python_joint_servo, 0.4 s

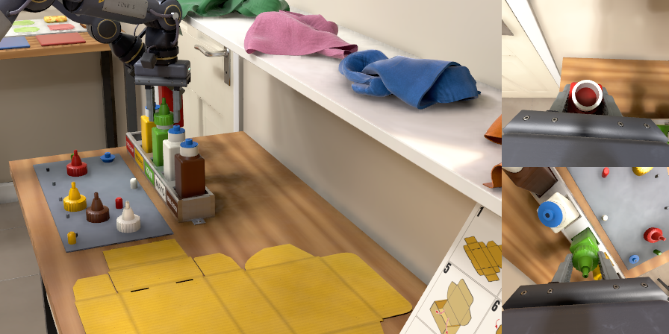R joints -35 65 -23 52 3 73 142, 589 29 154, 0 0 -100, -87 49 0, 44. L joints -16 42 -23 93 -1 1 -6, 667 201 164, 72 -5 -69, -7 -100 0, 49. Torso joints 571. Base. Camera 160 -1517 678, 35 86 -37, 93 -38 0
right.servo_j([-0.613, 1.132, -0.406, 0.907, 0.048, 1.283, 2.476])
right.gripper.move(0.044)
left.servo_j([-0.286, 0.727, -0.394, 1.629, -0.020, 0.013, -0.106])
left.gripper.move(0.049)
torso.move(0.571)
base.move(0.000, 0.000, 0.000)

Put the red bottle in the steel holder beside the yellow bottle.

right.servo_j([-0.635, 1.151, -0.473, 0.909, 0.115, 1.275, 2.795])
right.gripper.move(0.034)
left.servo_j([-0.508, 0.648, -0.617, 1.877, -0.100, -0.096, 0.095])
left.gripper.move(0.046)
